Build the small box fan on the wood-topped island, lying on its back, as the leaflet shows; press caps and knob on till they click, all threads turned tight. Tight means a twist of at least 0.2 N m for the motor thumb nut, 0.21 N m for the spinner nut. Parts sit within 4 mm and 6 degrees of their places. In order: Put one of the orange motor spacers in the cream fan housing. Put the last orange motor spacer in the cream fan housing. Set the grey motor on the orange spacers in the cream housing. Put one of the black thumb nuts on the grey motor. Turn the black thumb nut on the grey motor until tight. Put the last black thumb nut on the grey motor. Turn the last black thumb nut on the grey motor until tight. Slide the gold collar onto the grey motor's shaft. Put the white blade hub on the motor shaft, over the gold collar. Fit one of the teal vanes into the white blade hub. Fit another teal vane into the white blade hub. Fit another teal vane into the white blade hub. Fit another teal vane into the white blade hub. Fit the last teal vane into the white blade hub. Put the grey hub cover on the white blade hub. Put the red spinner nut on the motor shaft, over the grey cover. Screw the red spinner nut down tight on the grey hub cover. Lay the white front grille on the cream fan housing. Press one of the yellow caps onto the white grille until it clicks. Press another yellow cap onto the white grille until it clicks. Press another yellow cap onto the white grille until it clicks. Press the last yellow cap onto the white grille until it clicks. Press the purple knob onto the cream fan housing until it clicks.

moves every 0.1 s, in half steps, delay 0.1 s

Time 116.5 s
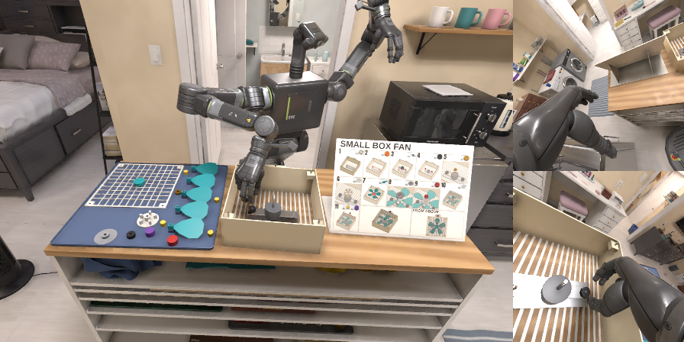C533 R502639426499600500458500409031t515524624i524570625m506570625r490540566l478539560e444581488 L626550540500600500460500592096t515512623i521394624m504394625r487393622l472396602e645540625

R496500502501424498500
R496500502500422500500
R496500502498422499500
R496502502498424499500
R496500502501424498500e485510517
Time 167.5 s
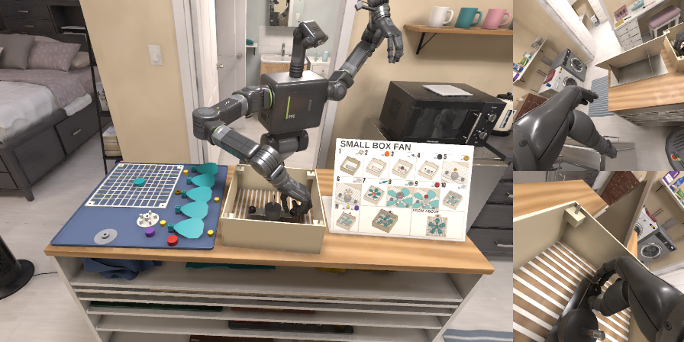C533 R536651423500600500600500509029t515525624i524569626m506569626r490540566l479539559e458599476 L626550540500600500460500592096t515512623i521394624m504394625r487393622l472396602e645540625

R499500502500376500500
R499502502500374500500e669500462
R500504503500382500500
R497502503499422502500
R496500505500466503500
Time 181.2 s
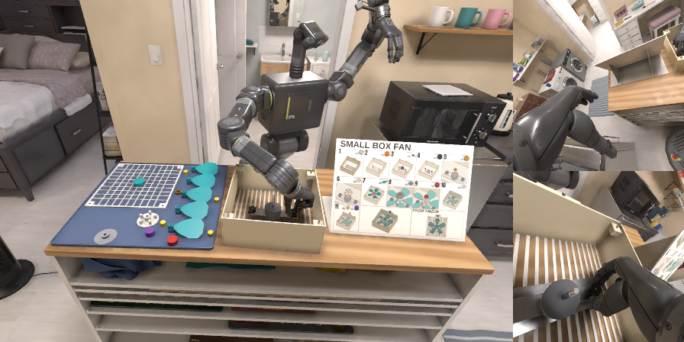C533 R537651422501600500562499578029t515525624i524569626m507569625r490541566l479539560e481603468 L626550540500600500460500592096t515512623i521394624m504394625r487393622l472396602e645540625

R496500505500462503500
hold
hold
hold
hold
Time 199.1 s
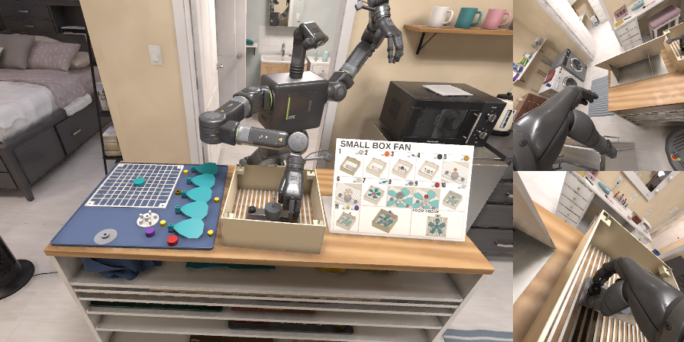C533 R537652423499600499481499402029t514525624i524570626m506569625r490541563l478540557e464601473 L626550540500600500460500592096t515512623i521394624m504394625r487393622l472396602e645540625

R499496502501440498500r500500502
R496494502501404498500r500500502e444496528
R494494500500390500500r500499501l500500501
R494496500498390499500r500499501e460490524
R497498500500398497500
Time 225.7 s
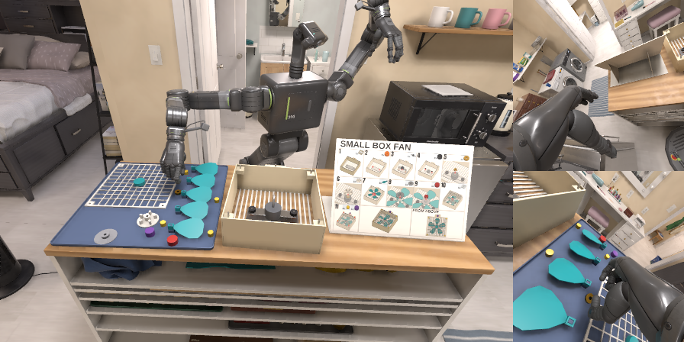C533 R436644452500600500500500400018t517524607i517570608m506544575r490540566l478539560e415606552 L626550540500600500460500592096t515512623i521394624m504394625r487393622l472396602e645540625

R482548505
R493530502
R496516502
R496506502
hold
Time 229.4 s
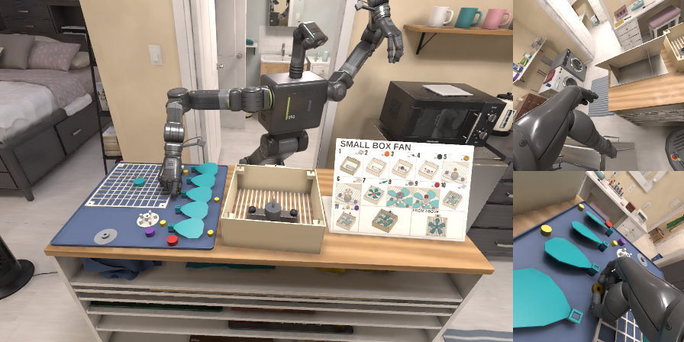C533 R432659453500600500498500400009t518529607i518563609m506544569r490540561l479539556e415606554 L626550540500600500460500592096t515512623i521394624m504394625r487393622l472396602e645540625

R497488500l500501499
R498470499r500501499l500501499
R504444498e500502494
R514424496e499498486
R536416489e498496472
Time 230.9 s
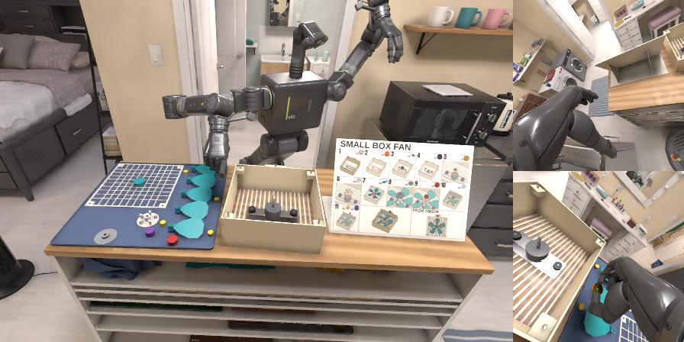C533 R480626437500600500498500400010t518529607i518563609m506545564r490543557l478542552e422599513 L626550540500600500460500592096t515512623i521394624m504394625r487393622l472396602e645540625

R629496459t499502498i501496498m500500501r500500501l501499501
R620502464m500500502r500499502l501499502e591480396
R603510468m500499503e583482418
R578526475r500499502
R553540482
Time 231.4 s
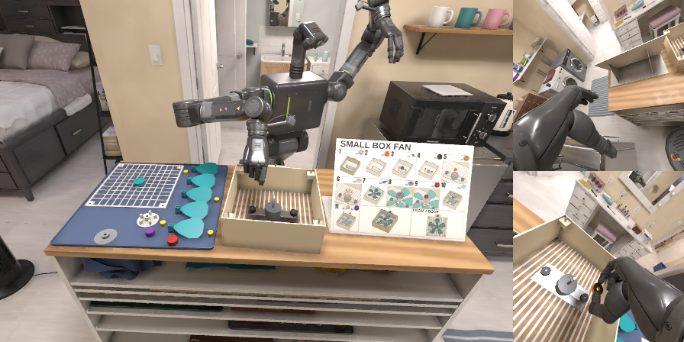C533 R512626426500600501498501400009t518529607i518563608m506544566r490542558l479541553e443595486 L626550540500600500460500592096t515512623i521394624m504394625r487393622l472396602e645540625

R529546491i500495498l500500501
R512538495
R503522500
hold
hold
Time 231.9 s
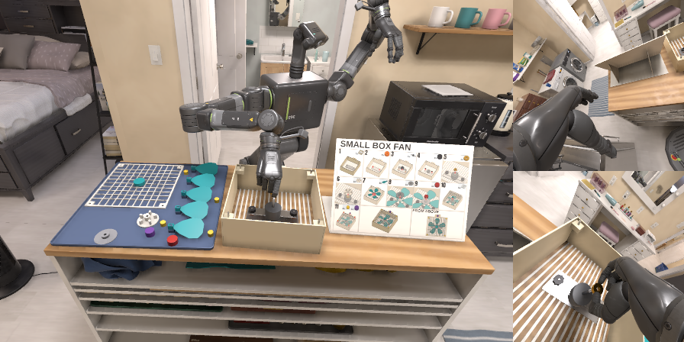C533 R518634424500600500498500400009t518529607i518563609m506544566r490541559l478541554e446597484 L626550540500600500460500592096t515512623i521394624m504394625r487393622l472396602e645540625

hold
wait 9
R497502500
R500504500
R501506498
R500506500
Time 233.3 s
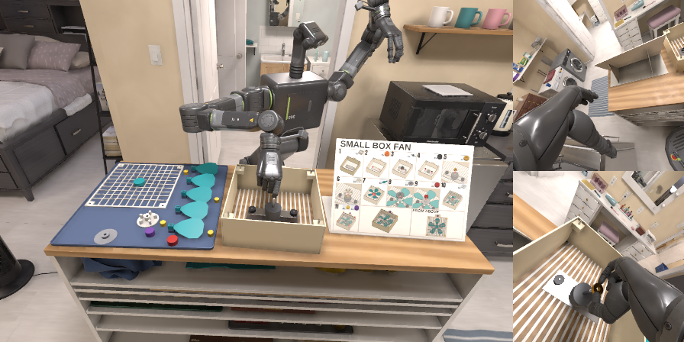C533 R519635424500600500498500400009t518529607i518563609m506544566r490541559l478541554e446597483 L626550540500600500460500592096t515512623i521394624m504394625r487393622l472396602e645540625

R497508500
R496508502
R496510502
R499510502
R499512502
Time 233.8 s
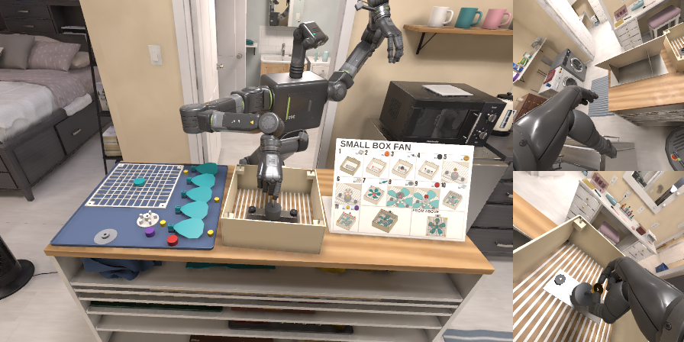C533 R519636424500600500498500400009t518529607i518563609m506544566r490541559l478541554e446598484 L626550540500600500460500592096t515512623i521394624m504394625r487393622l472396602e645540625

R499512502
R496514502
R496514502
R496514502
R497512500
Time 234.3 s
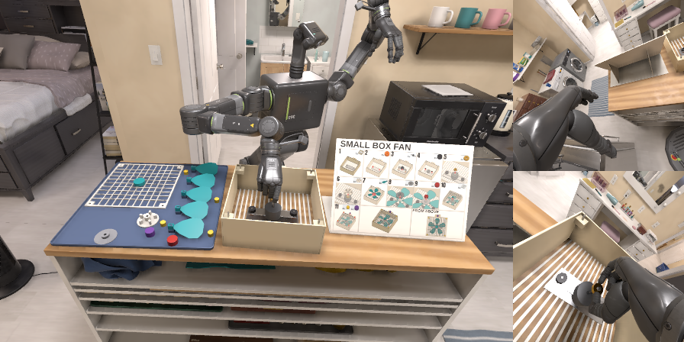C533 R519640424500600500499500400009t518529607i518563609m506544566r490541559l478541554e446599484 L626550540500600500460500592096t515512623i521394624m504394625r487393622l472396602e645540625

R497512500
R497512500
R497512500
R496512502
R496512502
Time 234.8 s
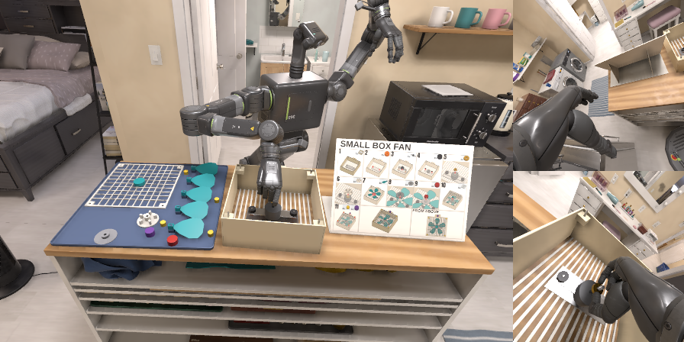C533 R519643424500600500499500400009t518529607i518563609m506544566r490541559l478541554e446600484 L626550540500600500460500592096t515512623i521394624m504394625r487393622l472396602e645540625

R497514500
R497512500
R499514502
R499514502t499503499i501494497r500500499
R499514502i502493496m500501499r500501498l501500499
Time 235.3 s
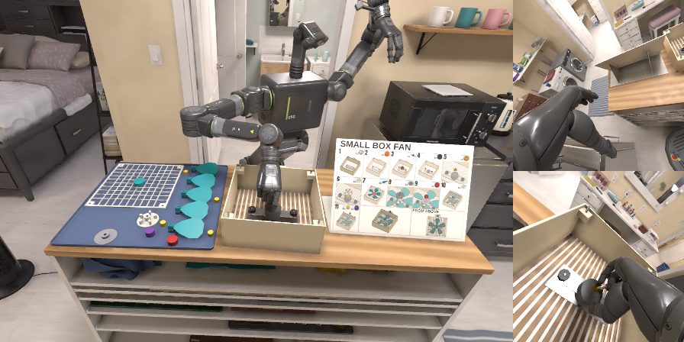C533 R519646424500600500498500400009t518529607i518563609m506544566r490541559l478541554e446601484 L626550540500600500460500592096t515512623i521394624m504394625r487393622l472396602e645540625

R499512502t499503498m500501498l501500498
R497514503t499504498i501494497r500501498
R499510502
hold
Rt500505497i501493497m500500499l500501499
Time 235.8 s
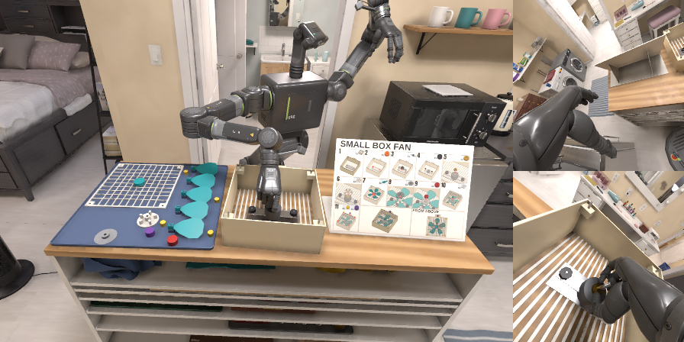C533 R519649424500600500498500400010t517529608i518563608m506545563r490542557l479541552e446602484 L626550540500600500460500592096t515512623i521394624m504394625r487393622l472396602e645540625

R499500502r500501499
hold
hold
hold
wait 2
Rt500503499i501496499
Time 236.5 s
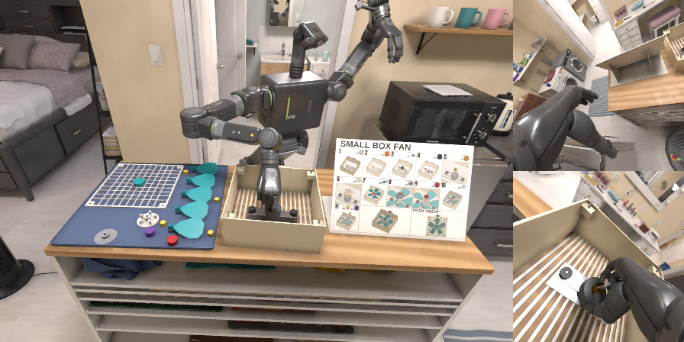C533 R519649424500600500498500400010t517529607i518563608m506545563r490543556l478542551e446602484 L626550540500600500460500592096t515512623i521394624m504394625r487393622l472396602e645540625

Rt501500500i500499500
R499498502t500499500i500501500
R499496502t500498500i500502500
R499484502t499497500i499503500
R499468502t499496500i499503500
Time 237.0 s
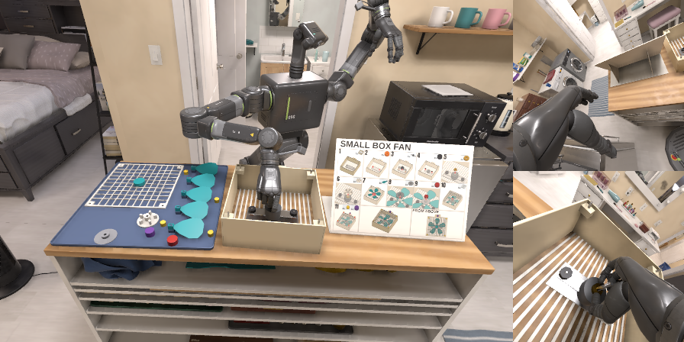C533 R519648424500600500498500400012t518527607i518564608m506545563r490543556l478542551e446602484 L626550540500600500460500592096t515512623i521394624m504394625r487393622l472396602e645540625

R499456502t499496499i499506499m500499504r500498503l500498502
R499456502m500499505r500499503l500499503
R496472502m500500507r500498506l501498506
Rm500500506r500500504l500500504
R494498500t500501500m500500505r500500504l500500502
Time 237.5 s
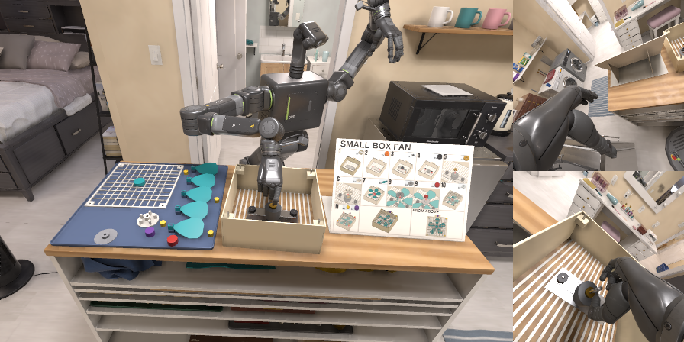C533 R519640424500600500499500400019t516523606i517571608m506544570r490541562l478540556e446599484 L626550540500600500460500592096t515512623i521394624m504394625r487393622l472396602e645540625

Rm500500504r500500502l500500502
Rm500500502r500500502
hold
Rr500500501l500500501
Rt501498504i499503506
Rt501489513i498514514r500499501
Rt502477517i498527516l501499501
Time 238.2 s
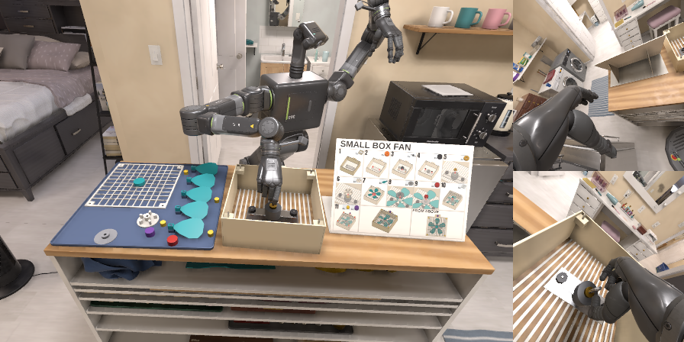C533 R519640424500600500498500400019t517523607i516572609m506544574r490541565l478540559e446599484 L626550540500600500460500592096t515512623i521394624m504394625r487393622l472396602e645540625

Rt498469511i500529508
Rt498476503i501517501
Rt498489500i501507499
Rt499496499
hold
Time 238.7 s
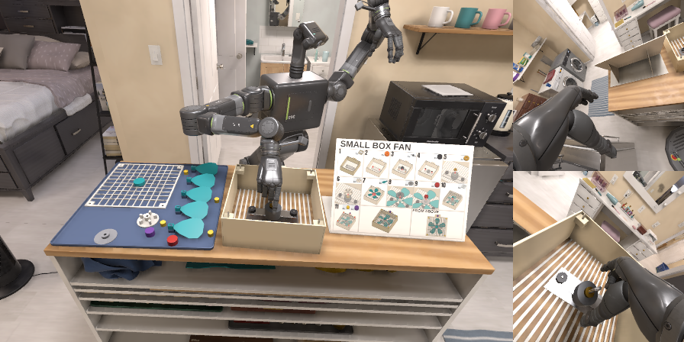C533 R519640424500600500498500400070t516489623i515605624m506544574r490540566l479539560e446599484 L626550540500600500460500592096t515512623i521394624m504394625r487393622l472396602e645540625

R497496500t500504501i500498501
R496480502t500510501i500493501
R489462501500502500500t500514501i500488501
R467454498500506500500i500487500
R441454494500510500500i500489500
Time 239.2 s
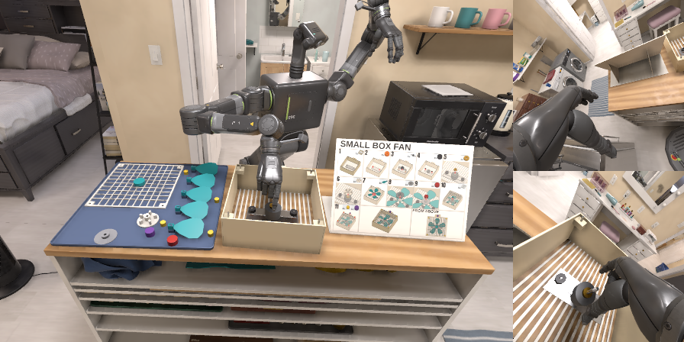C533 R518637424500600500498500400058t515497624i515596626m506544574r490540566l479539560e446599484 L626550540500600500460500592096t515512623i521394624m504394625r487393622l472396602e645540625

R407458490500514500500i500488500
R382460489500518500500t500502498i500489500
R362462488500522500500t500508500i500495500
R359468488500524500500t500512500i500497500
R356486485500526500500t500503500i500496500
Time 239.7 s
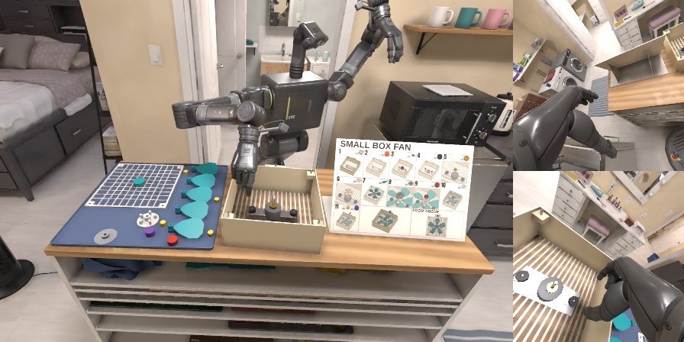C533 R493625421500600500484500401037t515509625i515579625m506544574r490540566l479539560e434597495 L626550540500600500460500592096t515512623i521394624m504394625r487393622l472396602e645540625

R355506487500526500500t500505500i500491499m500500498r500500498l500501498
R356524485500524500500t500502500i499500500m500500501r500500501l500501500
R356534485500524500500t500504500m500500501r500500501l500500501
R357538487499524502500
R359540488499524502500i500501500
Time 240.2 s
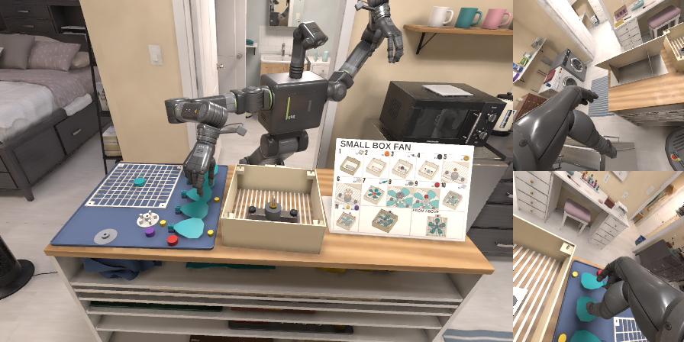C533 R462628418500600500465501406030t515515625i515576625m506544574r490540566l479540560e426599506 L626550540500600500460500592096t515512623i521394624m504394625r487393622l472396602e645540625

R357540487499524502500
R360540486500524500500
R370538487500522500500
R386536490499520502500
R412538492499516502500
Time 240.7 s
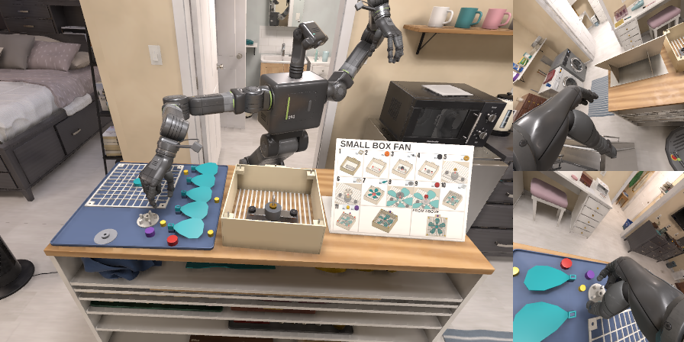C533 R429637415500600501448501415029t515516625i515577625m506544574r490540566l479539560e423600513 L626550540500600500460500592096t515512623i521394624m504394625r487393622l472396602e645540625

R437544496499510502500
R466544497
R484538500498502499500
R494524500
hold
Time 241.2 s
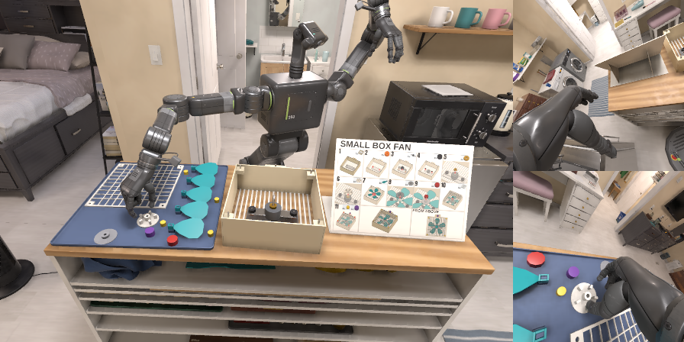C533 R416646414500600500441500419029t515516625i515577625m506544574r490540566l479539560e422600513 L626550540500600500460500592096t515512623i521394624m504394625r487393622l472396602e645540625

hold
hold
R498510499500502500500
R498518499
R498528499
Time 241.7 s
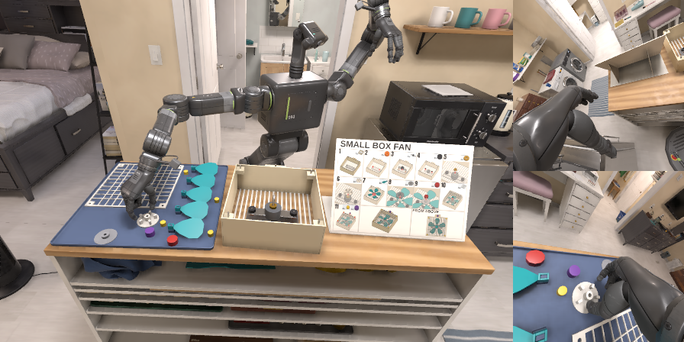C533 R416649414500600500440500420029t515516625i515577625m506544574r490540566l479539560e422600514 L626550540500600500460500592096t515512623i521394624m504394625r487393622l472396602e645540625

R497530500
R499528502
R499522502
R499514502
hold
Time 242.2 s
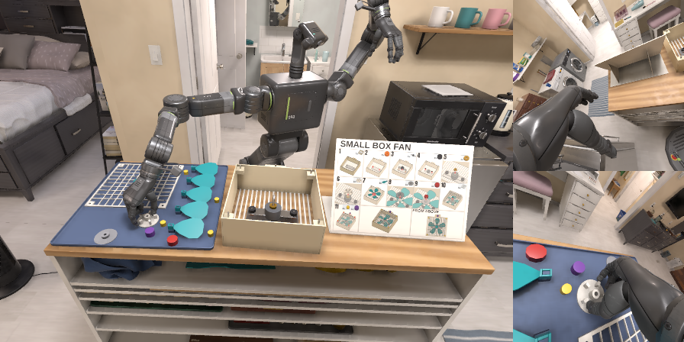C533 R416655414500600500440500420029t515516625i515577625m506544574r490540566l479539560e423600513 L626550540500600500460500592096t515512623i521394624m504394625r487393622l472396602e645540625

R497502500
hold
Rt499500500
Rt499505500i500495500
Rt500505500
Rt500505500i500495500
Rt500505500i500499500
Rt500505500
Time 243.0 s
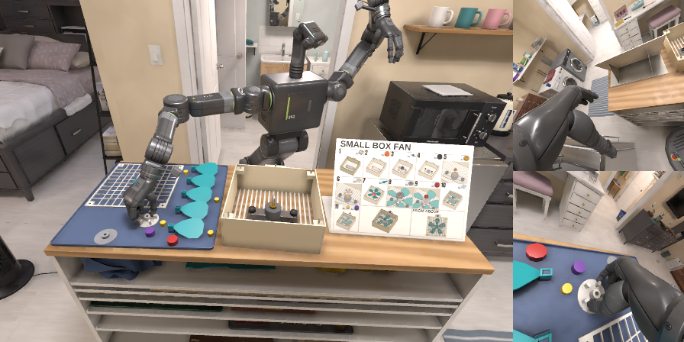C533 R416655414500600500440500420022t515521625i515574626m506544574r490540566l479539560e423600513 L626550540500600500460500592096t515512623i521394624m504394625r487393622l472396602e645540625

Rt500505500
Rt500506500
Rt500506500
Rt500503499i500497499l500500499
Rt501508498i501491499m500500498r500500498l500500498
Rt502513496i502486497m500500497r500500497l501500497
Rt502516496i502485497m500500497r500500497
Rm500500497r500500497l501501497
Rm500500497r500500497
Rm500500497r500500497l500500498
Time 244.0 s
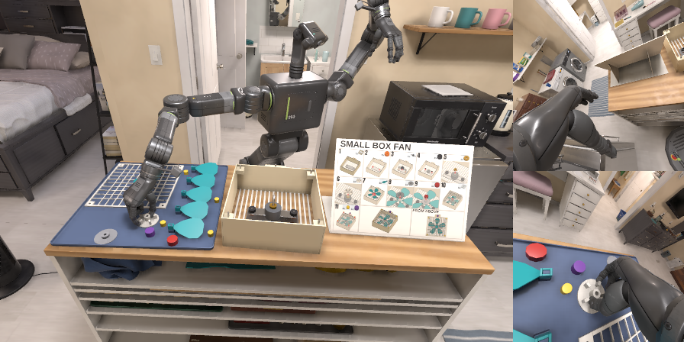C533 R416655414500600500440500420018t515525624i516572625m506544570r490540562l479540556e423600513 L626550540500600500460500592096t515512623i521394624m504394625r487393622l472396602e645540625

Rm500500497r500500497l500500498
hold
R497500500m500500497r500501497l500501498
R499486502
R503468500m500500497l500501498
R514442502m500501498r499501499
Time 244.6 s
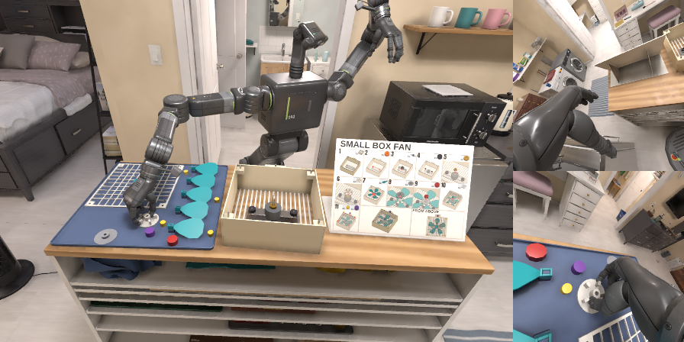C533 R416654414500600500440500420018t515525624i516572625m506544565r490541558l479541553e423600513 L626550540500600500460500592096t515512623i521394624m504394625r487393622l472396602e645540625

R533426505
R567422508500502500500
R600430510m500500499r500501499l500501499
R624438510
R630444513
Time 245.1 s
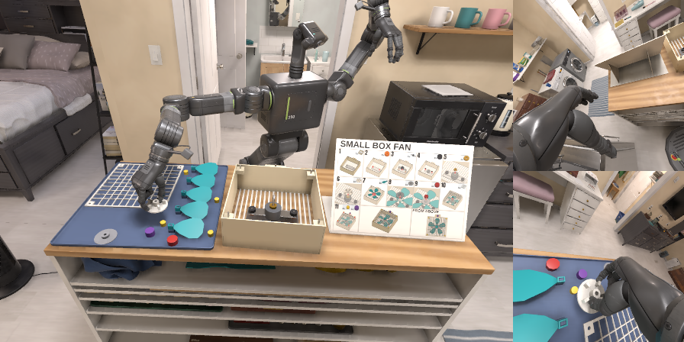C533 R428638415500600500440500420019t515525624i516572625m506545563r490542557l478542551e423600512 L626550540500600500460500592096t515512623i521394624m504394625r487393622l472396602e645540625

R634446514
R636448515500502500500
R640452514e550490424
R640458514e560486422
R643470513e573488417
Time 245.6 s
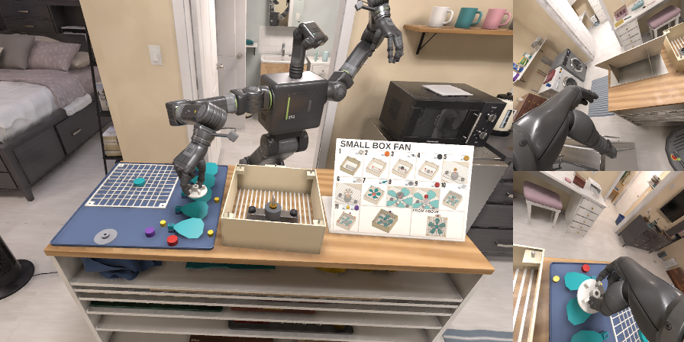C533 R460625417500600499439499421019t515525624i516572625m506545562r490542556l478542551e430599500 L626550540500600500460500592096t515512623i521394624m504394625r487393622l472396602e645540625

R643482516503502500500e580492418
R646494516
R641498515
R631502514e595482434
R621508513e589462447
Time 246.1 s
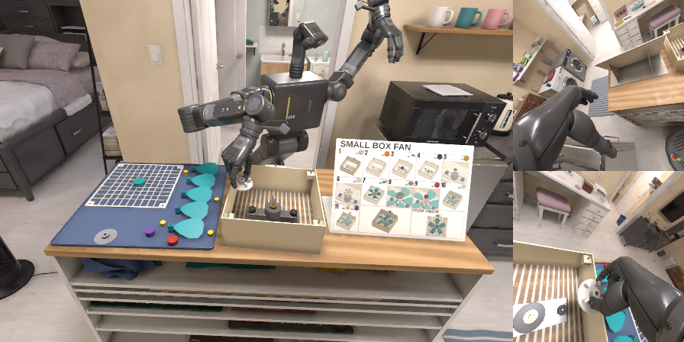C533 R499621421499600500438499422018t515525624i516572625m506545562r490542556l478542551e451597480 L626550540500600500460500592096t515512623i521394624m504394625r487393622l472396602e645540625

R591524511e569460464
R564540509e550472477
R536546505e534482485
R517538502e522494490
R502524501e514500493
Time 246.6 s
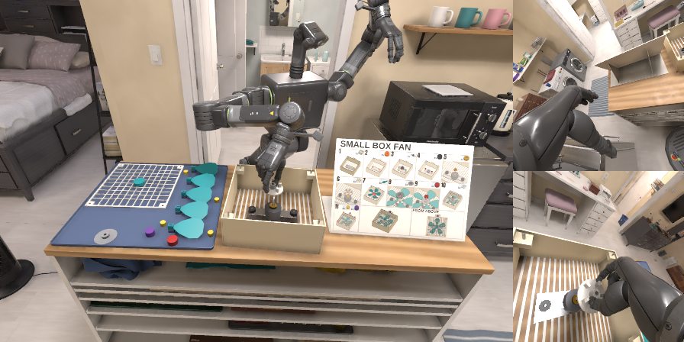C533 R517627422499600500438499422019t515525624i516572625m506545562r490542556l478542551e460591475 L626550540500600500460500592096t515512623i521394624m504394625r487393622l472396602e644540625

hold
hold
hold
hold
R497500500500502500500
hold
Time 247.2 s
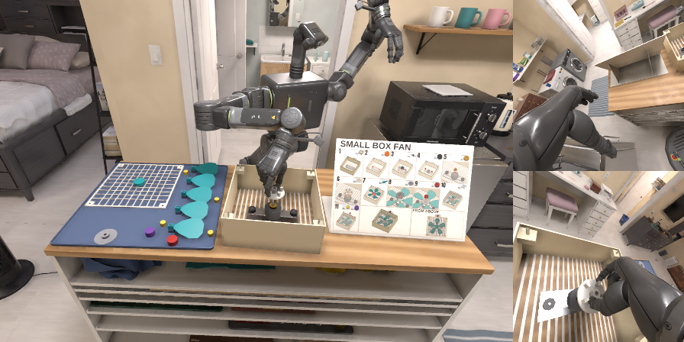C533 R518630422499600500438500422019t515525624i516572625m506545562r490542556l478542551e460591475 L626550540500600500460500592096t515512623i521394624m504394625r487393622l472396602e645540625

hold
R497500503
hold
hold
hold
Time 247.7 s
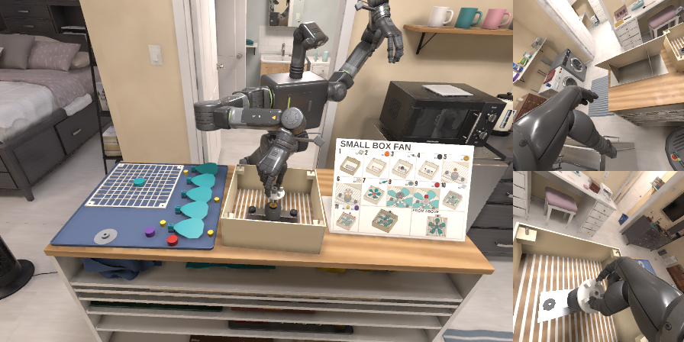C533 R518630422499600500437500422019t515525624i516572625m506545562r490542556l478542551e461591475 L626550540500600500460500592096t515512623i521394624m504394625r487393622l472396602e645540625

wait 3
R497500500
R497502500
R498506499
R497508500
R497508500
R496508502
R496508502
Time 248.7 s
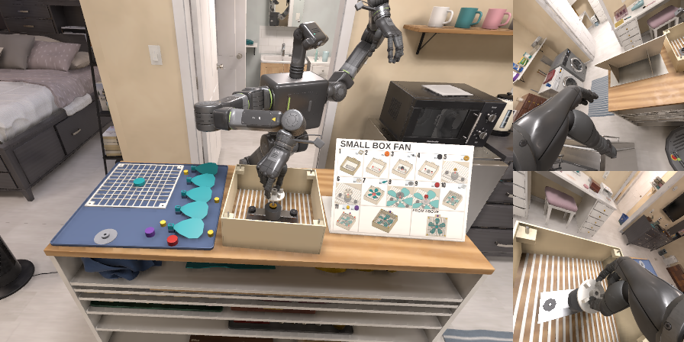C533 R518631422499600500437500422019t515525624i516572625m506545562r490542556l478542551e461591475 L626550540500600500460500592096t515512623i521394624m504394625r487393622l472396602e645540625

R496510502
R497512500
R497512500t503515497r500501500
R499512502
R497512503
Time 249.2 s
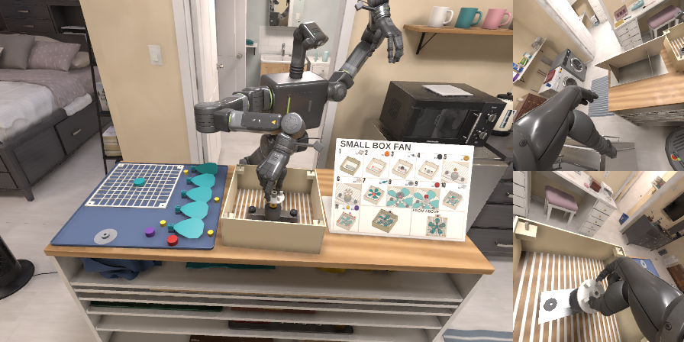C533 R518634422499600500437500422019t516525624i516572625m506545562r490543556l478542551e461592475 L626550540500600500460500592096t515512623i521394624m504394625r487393622l472396602e645540625

R496512502
R497512500
R497512500
R497512500
R497512500
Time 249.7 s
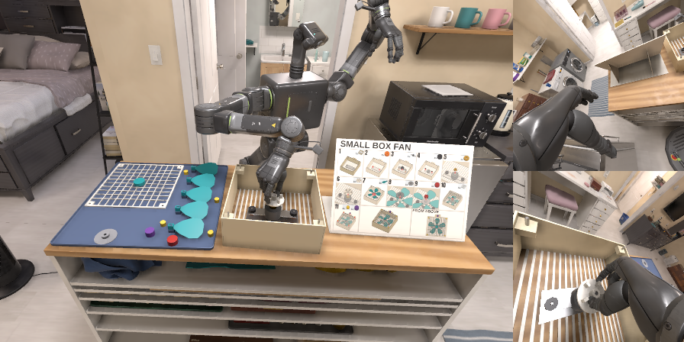C533 R518637422499600500437500422018t516525625i516572625m506545562r490543556l478542551e460594475 L626550540500600500460500592096t515512623i521394624m504394625r487393622l472396602e645540625

R497512500
R497512500
R497512500
R497512500
R497512500
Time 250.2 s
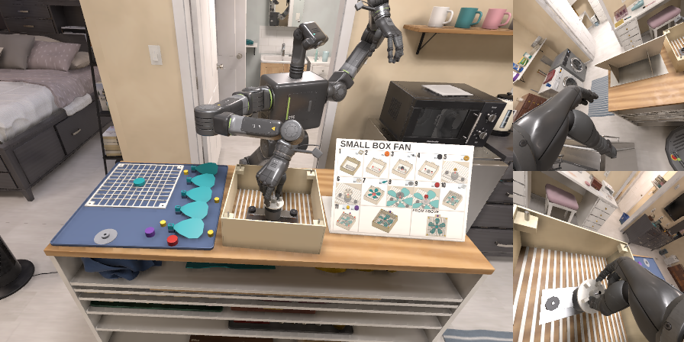C533 R518640422499600500437500422019t516525625i516572625m506545562r490543556l478542551e460595475 L626550540500600500460500592096t515512623i521394624m504394625r487393622l472396602e645540625

R496512502
R496512502
R497510500
Rt501515496
R499502502
